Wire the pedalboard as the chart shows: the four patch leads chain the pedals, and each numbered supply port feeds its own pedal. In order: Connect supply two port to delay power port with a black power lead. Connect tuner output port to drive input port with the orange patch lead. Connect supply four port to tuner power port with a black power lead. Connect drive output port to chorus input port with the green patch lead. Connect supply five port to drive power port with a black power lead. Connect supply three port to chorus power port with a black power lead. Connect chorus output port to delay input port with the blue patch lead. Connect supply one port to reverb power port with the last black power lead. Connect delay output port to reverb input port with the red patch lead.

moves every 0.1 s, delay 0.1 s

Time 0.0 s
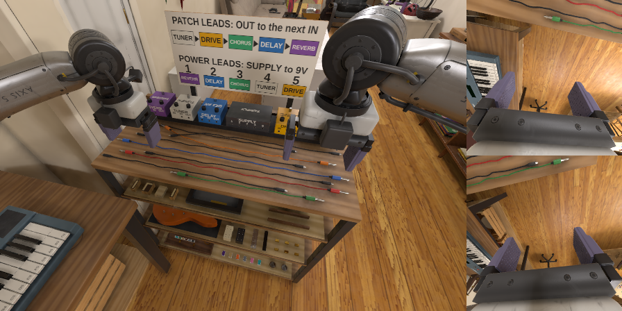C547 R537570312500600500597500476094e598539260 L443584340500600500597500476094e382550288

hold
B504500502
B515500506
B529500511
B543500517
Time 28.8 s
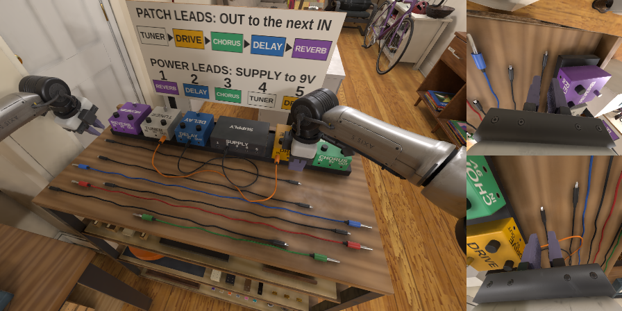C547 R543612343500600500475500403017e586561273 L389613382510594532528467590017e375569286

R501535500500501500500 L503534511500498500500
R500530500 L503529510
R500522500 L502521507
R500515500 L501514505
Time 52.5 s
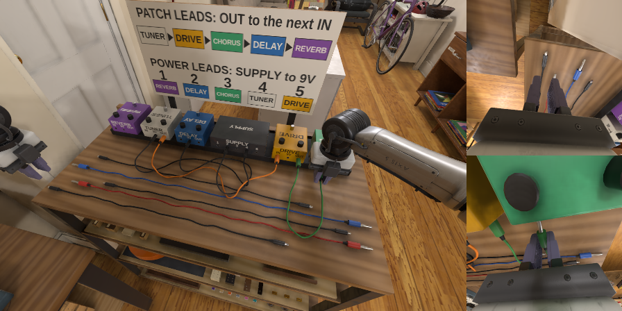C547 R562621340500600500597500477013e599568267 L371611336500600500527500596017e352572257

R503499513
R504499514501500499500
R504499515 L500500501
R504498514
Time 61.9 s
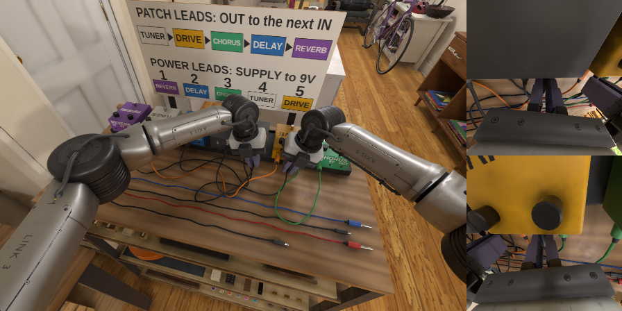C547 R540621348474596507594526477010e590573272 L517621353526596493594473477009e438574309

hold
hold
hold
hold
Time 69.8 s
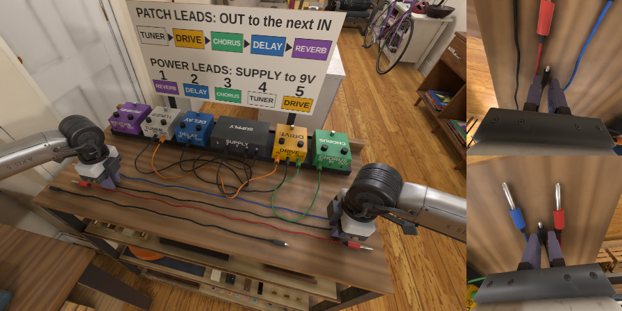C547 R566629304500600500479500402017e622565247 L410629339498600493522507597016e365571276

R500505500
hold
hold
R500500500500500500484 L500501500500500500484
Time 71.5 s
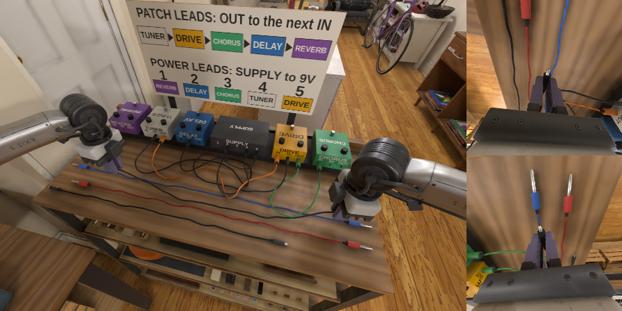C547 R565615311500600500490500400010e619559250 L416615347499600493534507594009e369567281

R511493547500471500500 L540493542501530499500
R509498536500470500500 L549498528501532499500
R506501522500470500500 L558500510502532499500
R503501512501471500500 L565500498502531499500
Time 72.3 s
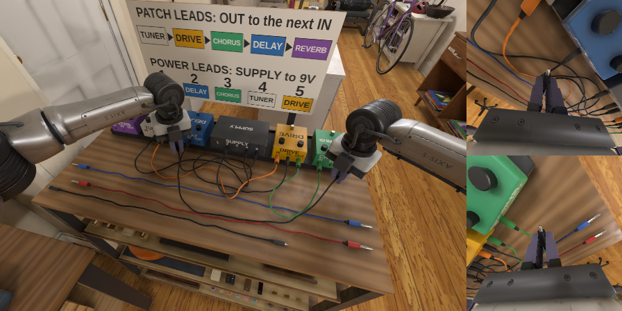C547 R570611333500600499568500427010e608560260 L462611359497600499594503533009e402563302

R501499507500473500500 L563499491500528499500e543497511
R501499506500475500500 L559499492501526499500e542498509
R501500506501478500500 L553500493501521499500
R500504506501482500500 L546504495500516499500
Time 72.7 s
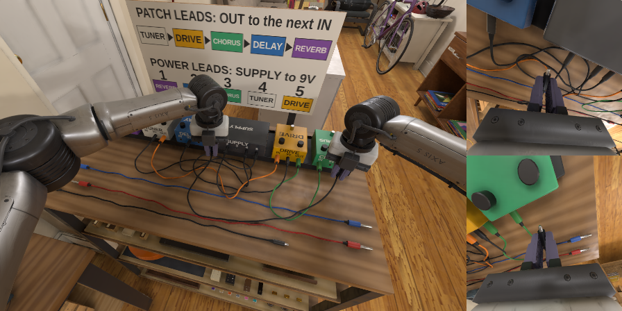C547 R570611335500600499590500457010e606562262 L488611355499600500600501493009e420562307

R500514508500487500500 L533514500500511499500
R501523510500490500500 L520523506501508499500
R501523509500494500500 L509523507501505500500
R501517506500497500500 L503516506500503500500
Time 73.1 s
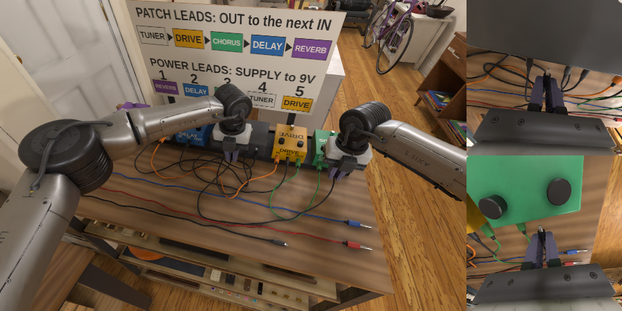C547 R570617339500600499597500475010e604565264 L500617356500600501598500478009e433566309

R501509504 L501508503
L500504502
L500501501
hold
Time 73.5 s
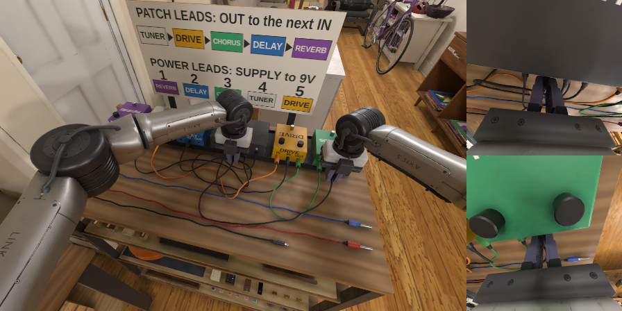C547 R571621340500600500597500476010e602568265 L501621357500600500597500476009e435569309

R500500500
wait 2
R501500503 L501500503
R501500505 L502500505
R501500507 L502499507
R502499508501499499500 L502499508501500500500
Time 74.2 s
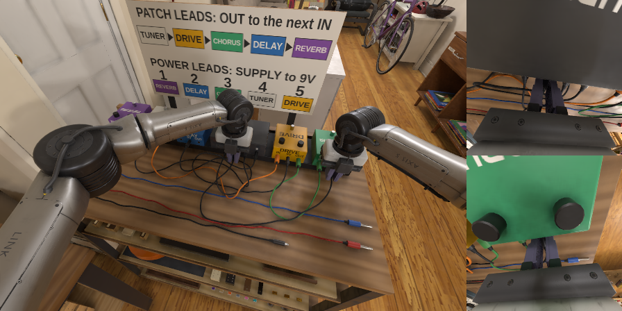C547 R571621341500600499597500476010e601568266 L501621358500600500597500476009e436569309

R502498508 L502499508
R502497509 L502497509502500499500
R503497511 L503497511
R503497513502500500500 L503497512
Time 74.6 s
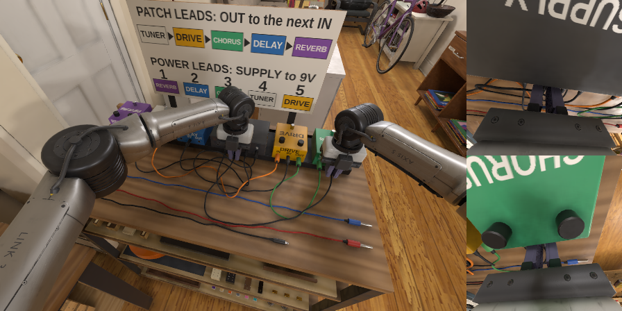C547 R572621344501600499597499477010e599568268 L502620361500600500597500476009e439569310

hold
L502497509
hold
hold
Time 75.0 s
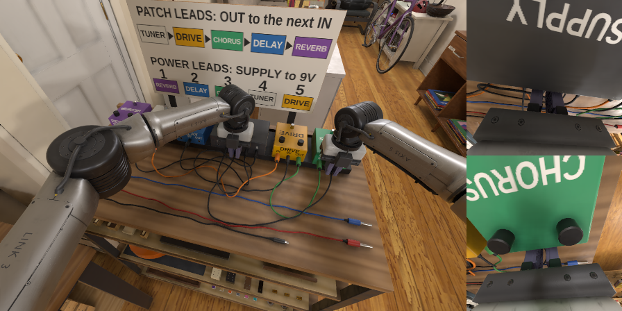C548 R572621345500600499597500477010e598568269 L502620362500600500597500476009e440569310

R501498504502500500510 L501498503501500500510
R500500501502500500507 L500500500501500500507
R500500500 L500500499
hold
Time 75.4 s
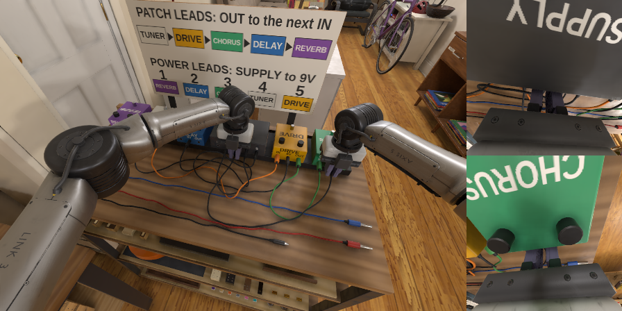C547 R572621345500600501597500477010e599569268 L502621362500600501597500476009e439569309

hold
hold
hold
hold
hold
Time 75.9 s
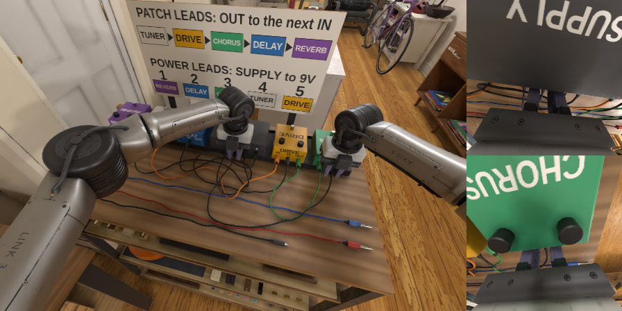C547 R572621345500600501597500477020e599569267 L502621361500600501597500476016e439569309

hold
hold
R499492497 L499489496
R499484494500501500504 L494479492500499500504
R499477489500506500500 L477475492500492499500
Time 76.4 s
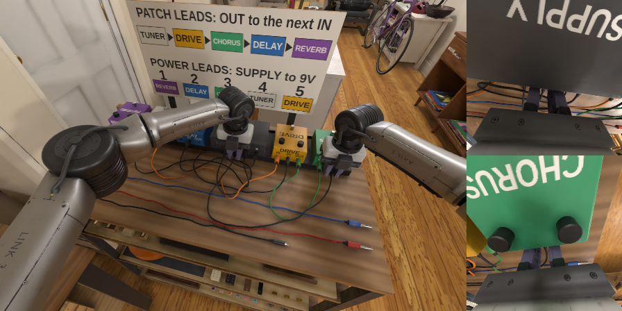C547 R572620344500600501597500477017e600568267 L502619361500600501597500476016e438569309

R499478484499511500500 L458481493500485500500
R499484481499518500500 L442489495500479500500
R501494481500522500500 L435497497499476500500e443494489
R503499482500525500500 L432500499499474500500
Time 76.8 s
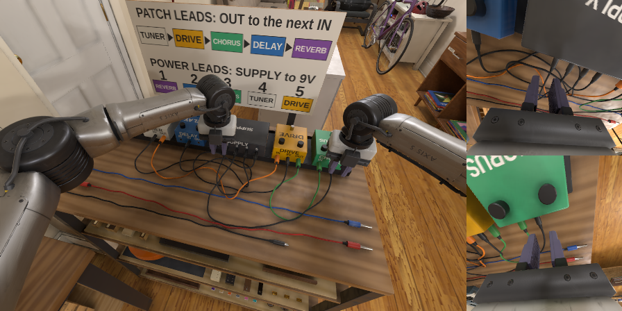C547 R571611338501600501593500462021e604563263 L487611358500600502600500495020e422564307

R503500482500525501500 L432500499499474500500
R502500483499525501500e512494489 L432500500499475500500
R503500482499525500500 L433500500500475500500
R503499482500525500500 L433500499500475500500
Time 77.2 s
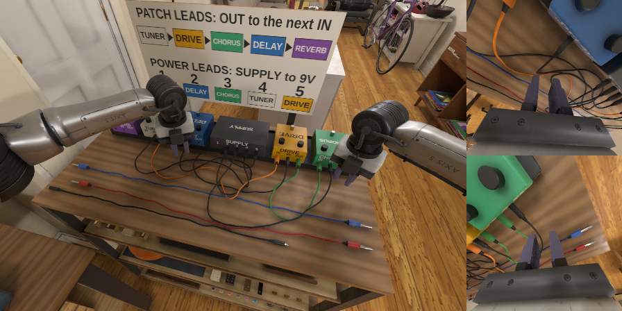C547 R573611331500600501573500432021e610561258 L458611357500600501595500531020e399563301

R503500482500525500500 L433500499499475500500
R503500482500525500500 L433500499499475500500
R502500483499525500500 L433499500500474500500e467501476
R503499483500525501500 L432500500500474500500e470500476
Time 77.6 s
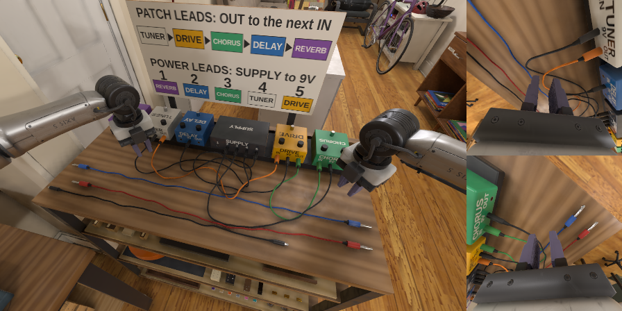C547 R574611323501600501544500410021e615560253 L430611357500600501577500563020e382565291

R503499483500525501500 L433500499500475500500
R503500482500525500500 L436500499500476500500
R503500482499525500500 L440500499500477500500
R502500484499523500500e508495489 L448500499499480500500
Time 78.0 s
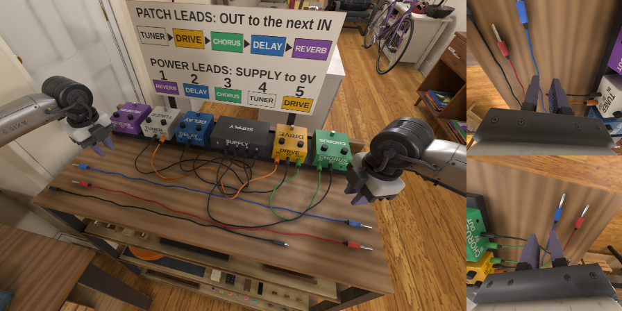C547 R575611316500600500509500400021e620559248 L402611357500600501549499587020e370566282

R502500487500519500500 L458500500499484500500
R502499491500513500500 L472500500500490501500
R502500494500508500500 L483500500500494501500
R501500497500504500500 L492500500
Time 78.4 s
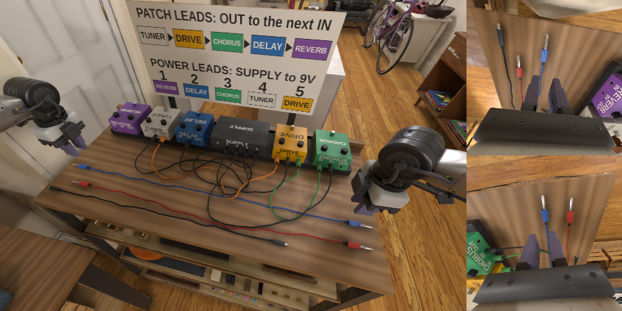C547 R576611310500600500481500402021e623557244 L384611357500600500527500596020e366567277

R500500499500502500500 L497500501500499500500
hold
hold
L500500500
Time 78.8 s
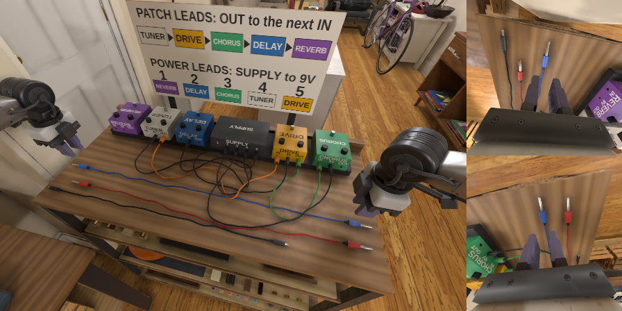C547 R576611309500600500477500403021e623557244 L382611357500600500525500597020e366567277

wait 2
R500512500 L500512500500499500500
R501525500 L500524500
R501534499 L500534499
R500535499 L500535500
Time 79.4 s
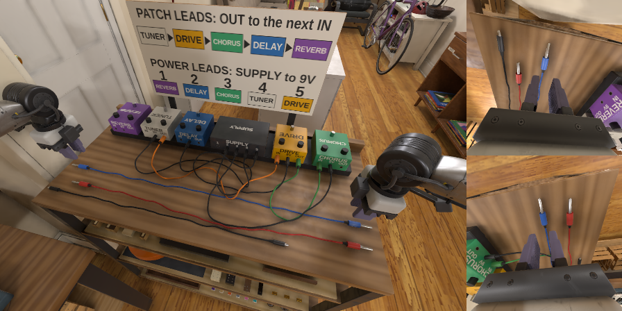C547 R576616310500600500477500403021e624560244 L382616357500600500524500597020e366569277

R500530500 L500530500
R500522501500501500500 L500522500
R500515501e499504502 L500515500e501502501
R500511500 L500511500e501500501
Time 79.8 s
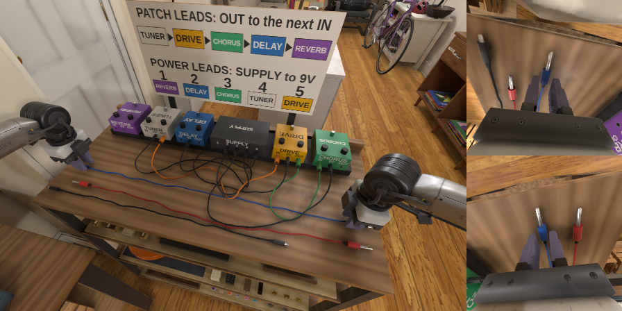C547 R576628310500600500477500403021e624566245 L382628357500600500524500597020e366573277

hold
hold
hold
R500500500500500500480 L500500500500500500480
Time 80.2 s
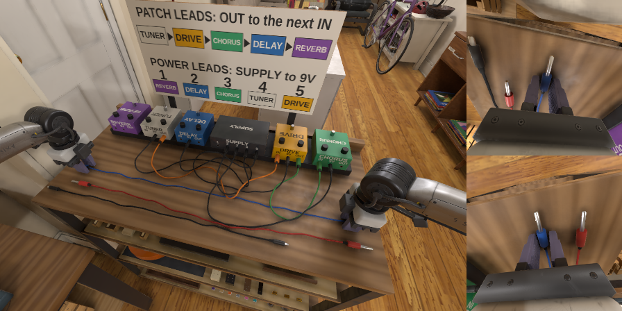C547 R576630310500600500476500403021e623566246 L382631357500600500524500597020e366572278

hold
hold
hold
hold
hold
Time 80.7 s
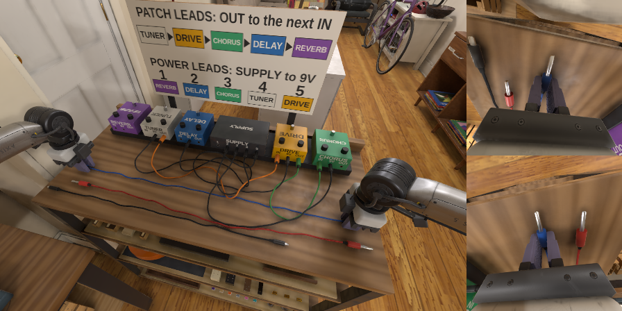C547 R576631310500600500476500403013e623566246 L382631357500600500524500597013e366572278

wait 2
R499490501500499500500 L502489501
R497477504500497500500 L505477502500502500500
R496462510500494500500 L510462507501506500500
R496455517500490500500 L514455512500511500500
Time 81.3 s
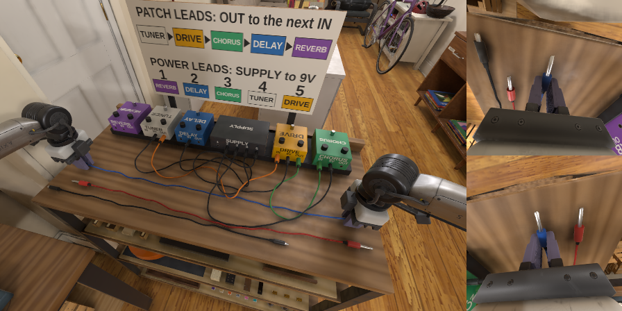C547 R575626310500600500478500402013e623564246 L383626357500600500525500597012e366571278

R501464527500482500500 L518464522500519500500
R505480534500474500500e483494518 L522480529500525500500
R506493532500471500500e484499517 L529493526500529500500
R505497524500470500500e487502514 L535498517500530501500
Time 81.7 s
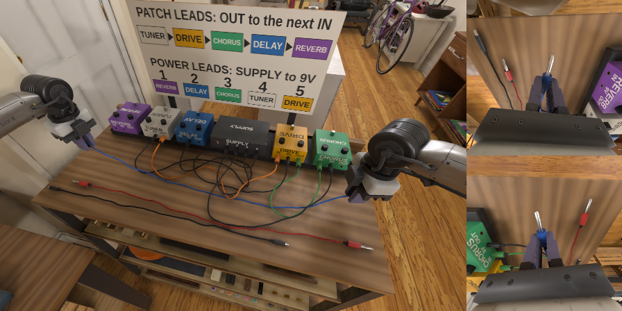C547 R576612320500600500503500400013e618559251 L390612365500600500548500588012e374566285

R503501513500470500500e492503509 L542500504500530501500
R501500506500470500500 L547500495500530500500
R501499503500470500500 L550499490500530499500
R500499502500470500500 L551499490500530499500
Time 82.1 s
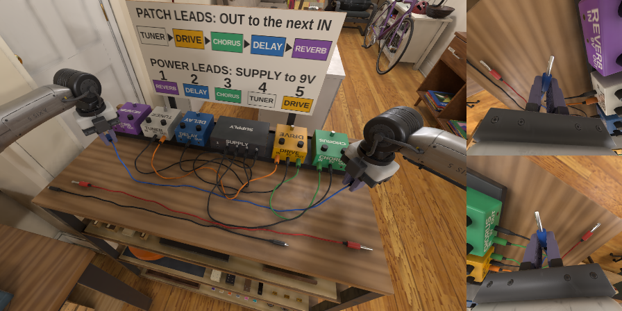C547 R577612327500600499545499410013e614560255 L407612368499600500581500559012e381566291

R500499502501470500500 L552499490500530500500
R500499502501470500500 L551499490500530500500e515494509
R500500502500471500500 L550499490500529500500
R499500502500473500500 L548499491500527500500
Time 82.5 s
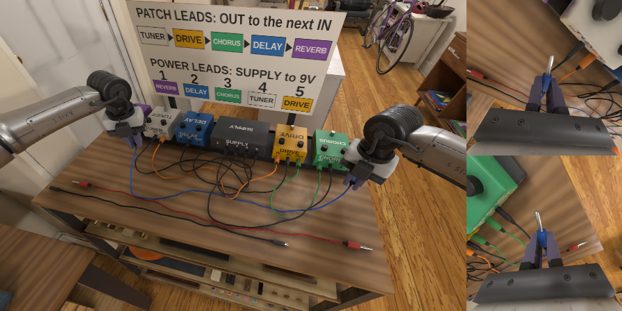C547 R577611328500600500578500438013e614561255 L428612364500600500598500518012e386565294

R499501504500478500500 L545502492499522500500
R499504505500483500500 L541505494500517500500
R500515508500487500500 L530515501500512499500
R501523510500491500500 L517523506500509499500
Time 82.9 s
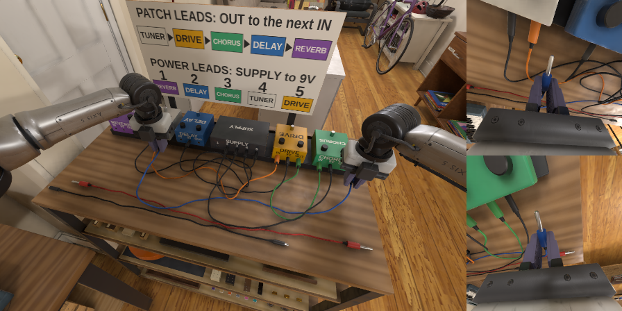C547 R577612329500600500594500467013e613563256 L447612361500600500599500485012e394564299

R502523509500495499500 L507522507500505500500
R501515506 L503514506
R501508503500499500500 L501508504500501500500
hold
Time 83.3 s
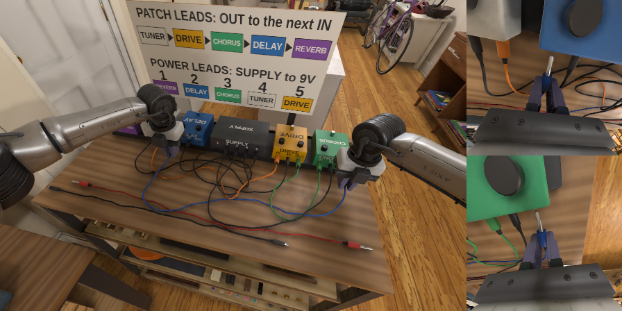C547 R577620333501600500597499475013e611567259 L452620363500600500597500477012e399568301

L500501500
R500500500
hold
hold
hold
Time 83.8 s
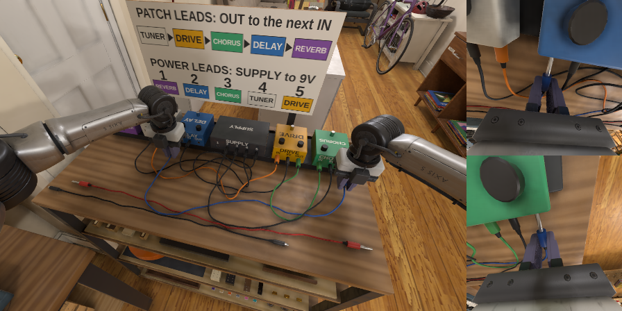C547 R577621333500600500597500476013e611568259 L452621364500600500597500476012e399569302

R500500503 L501500503
R501500505 L501500505
R501500507 L502500507
R502499508501499500500 L502499507
R502499509 L502499508
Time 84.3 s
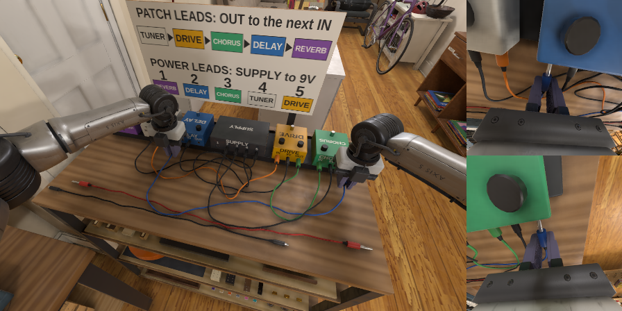C547 R578621335500600500597500476013e609568260 L453621365500600500597500476012e401569302

R503499510 L502499510501500500500
R503499512 L503499513
R503498513501501500500 L503498513
R503498514 L503497514
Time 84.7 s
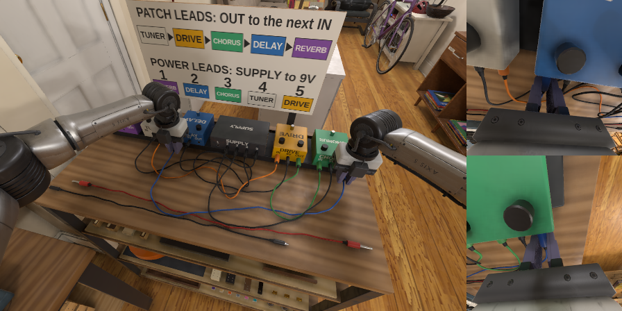C547 R579621339500600500597500477013e607568263 L454621369500600500597500476012e405569304

R504497515502500499500 L503497514
R504497515 L504497515502500500500
R504496517 L504497516
L503497513502500499500
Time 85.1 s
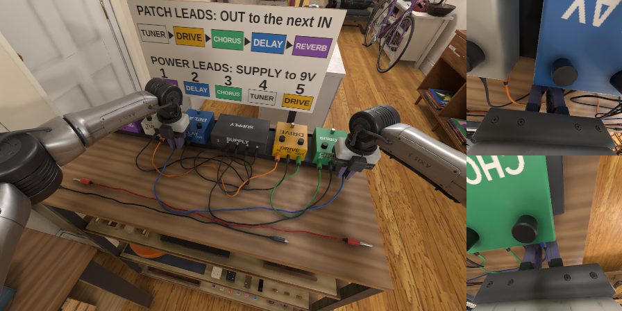C548 R580621342501600501597499476013e604569266 L455621373500600500597500476012e410569306

hold
hold
R501498504502500500510 L501498503502500500510
R500500501502500500507 L500500500502500500507
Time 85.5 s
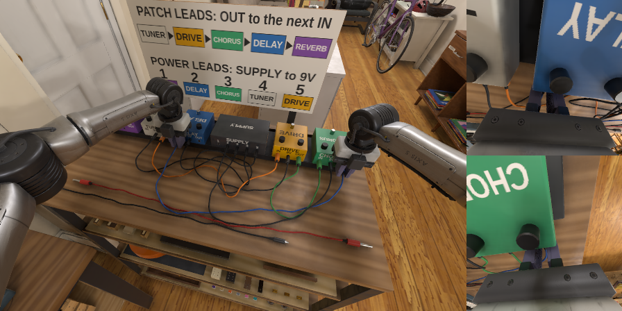C548 R580621344501600500597499476013e602569266 L455621374500600500597500476012e411570306

R500500500 L500500499
hold
hold
hold
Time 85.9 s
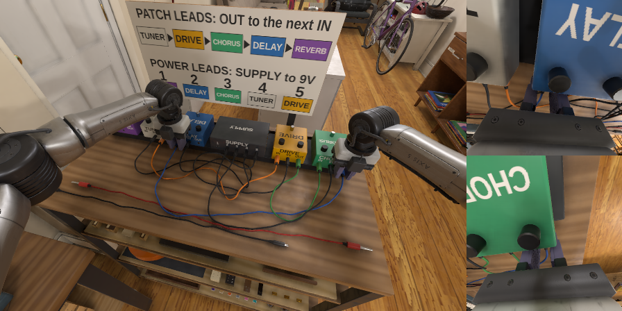C547 R580621343501600502597500476020e604569264 L455621373500600502597500476021e408570305

hold
hold
hold
hold
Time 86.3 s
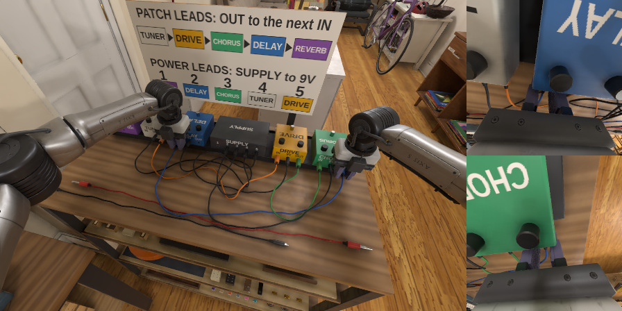C547 R580621343501600502597500476020e604569264 L455621373500600502597500476019e408570305

R499491496 L499490496
R497481492500501500497e505486496 L496480492500498500497
R489475485500508500500 L484475487500492500500
R480479478499515500500 L470479481499486500500
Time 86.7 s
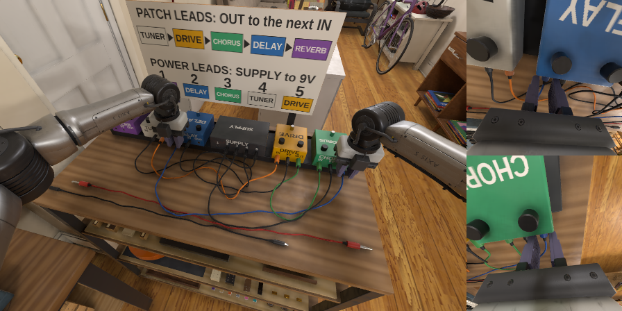C547 R579616341501600502597500475020e605567263 L453616371500600502598500478019e406568304

R471487474499522501500 L456487478499478500500e457490479
R467495473500527501500 L448495477499473500500
R465500473500529501500 L445499477499471500500
R466500473499529501500 L445500477499470499500
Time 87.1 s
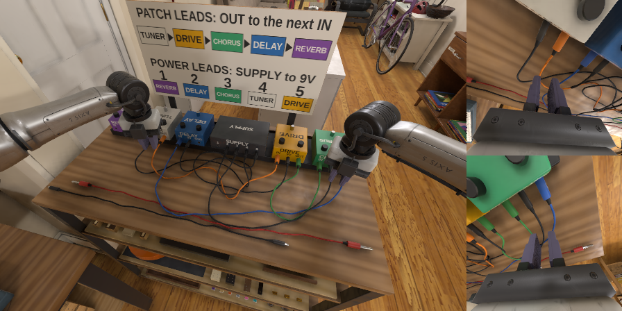C547 R567611330501600502583500444017e609561260 L435611362500600502599500511016e390564296

R466500473499529501500 L445501478500470500500
R465500473499529500500e496490501 L444501478500470500500
R465500473499529500500 L445500478499471500500
R466500473500529501500 L445499478499471500500
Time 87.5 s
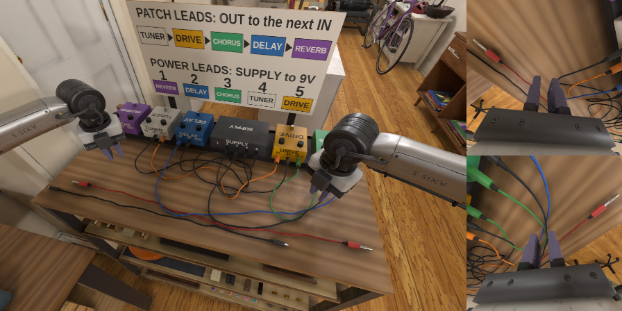C547 R552611319501600501553500415017e608559259 L412612352500600501585499552016e372566283

R466500474500529501500 L445500478500471500500
R466500474499529501500 L446500478500471500500
R466500474499529501500 L448500479499472500500
R468500475500528500500e487489506 L452500481499474500500
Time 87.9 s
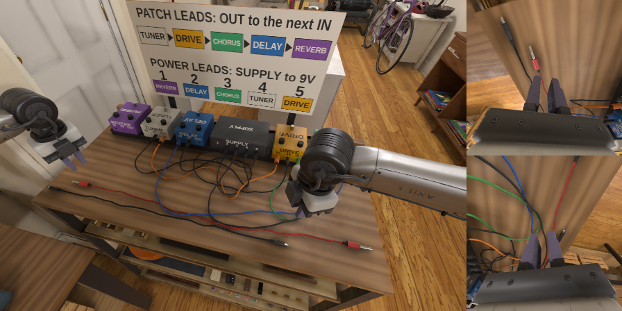C547 R538611308500600500514500401017e605555261 L389611343500600501556499583016e359568269

R472499478500524500500 L460500484500479500500
R478500482499519500500 L469500487500483500500
R485500488499513501500 L479500491500488500500
R491500493500508501500 L487500495500493500500
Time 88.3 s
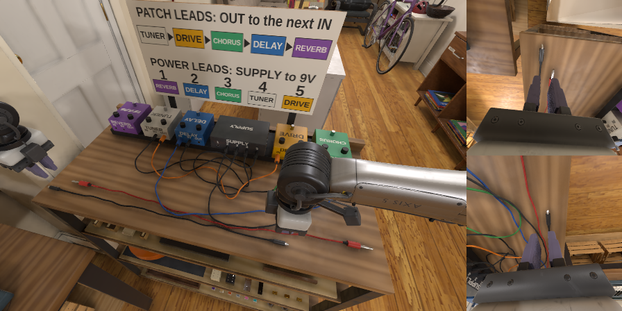C547 R527611299501600500482500402017e600551264 L373611337500600500530500595016e353571259

R495500497500505500500 L494500498500497500500
R498500498
L499500500
hold
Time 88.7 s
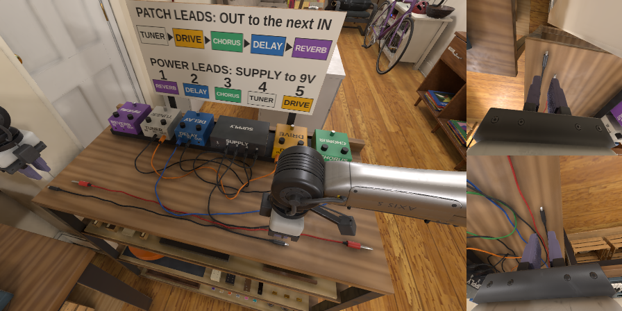C547 R525611298500600500476500403017e598551264 L371611336500600500526500597016e352571256

hold
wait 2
R500512500 L500512500500499500500
R500525500 L500525500
R501534499 L500534500
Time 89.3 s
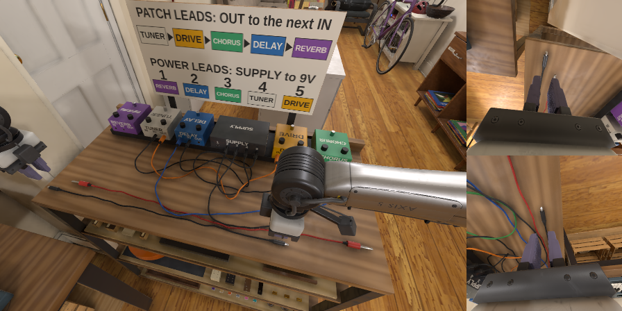C547 R525612298500600500476500403017e599552265 L371613336500600500525500597016e352572256

R501534500 L500535500500499500500e502503501
R501530500 L500530500e501501502
R500522501 L500521501
R500515500 L500515500
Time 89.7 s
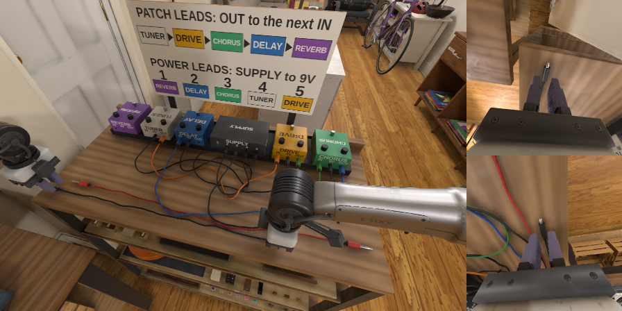C547 R526626298500600499476499403017e598560267 L371626336500600500524500597016e352573257

R500510500 L500511500
R500505500
hold
hold
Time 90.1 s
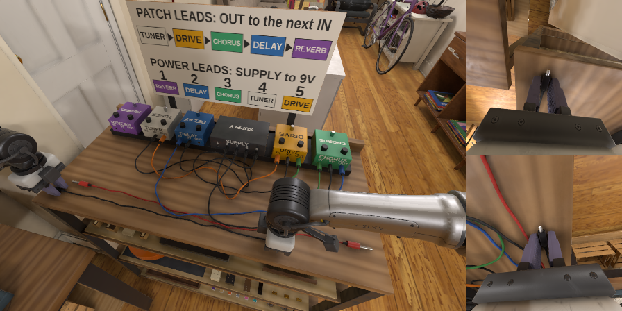C547 R526631298500600500476500403017e598562267 L371631336500600500524500597016e352574257

R500500500500500500484 L500500500500500500484
hold
hold
hold
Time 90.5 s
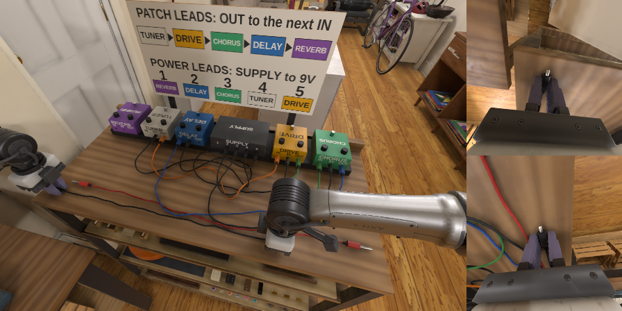C547 R526631298500600500476500403017e598562267 L371631336500600500524500597011e352574257

hold
hold
hold
hold
R498490500500499500500 L501490500500501500500
